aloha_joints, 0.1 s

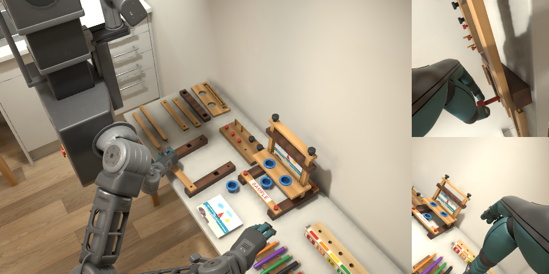R joints -50 26 81 120 111 -76 -50, 236 -562 372, 39 14 -91, 86 30 41, 96, tips 15 -12 123, 21 106 124, 4 106 125, -13 107 122. L joints -6 8 -67 93 -76 -106 21, 282 107 81, 18 94 -28, -98 19 2, 5, tips 16 -33 124, 16 -60 126, 6 -45 63, -10 -43 56. Torso joints 558. Base. Camera -114 -946 1366, 34 59 -73, 85 -53 -3
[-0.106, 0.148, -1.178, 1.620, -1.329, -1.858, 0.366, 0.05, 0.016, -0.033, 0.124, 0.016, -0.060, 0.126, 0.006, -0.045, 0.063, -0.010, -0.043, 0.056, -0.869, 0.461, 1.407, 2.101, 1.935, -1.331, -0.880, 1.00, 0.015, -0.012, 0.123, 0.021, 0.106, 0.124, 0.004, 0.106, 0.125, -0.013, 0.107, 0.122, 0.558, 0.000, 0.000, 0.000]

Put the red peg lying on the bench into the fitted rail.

[-0.105, 0.145, -1.178, 1.610, -1.330, -1.858, 0.369, 0.00, 0.017, -0.044, 0.121, 0.017, -0.049, 0.121, 0.006, -0.045, 0.063, -0.010, -0.043, 0.056, -0.869, 0.462, 1.407, 2.101, 1.935, -1.331, -0.880, 1.00, 0.015, -0.012, 0.123, 0.021, 0.106, 0.124, 0.004, 0.106, 0.125, -0.013, 0.107, 0.122, 0.558, 0.000, 0.000, 0.000]
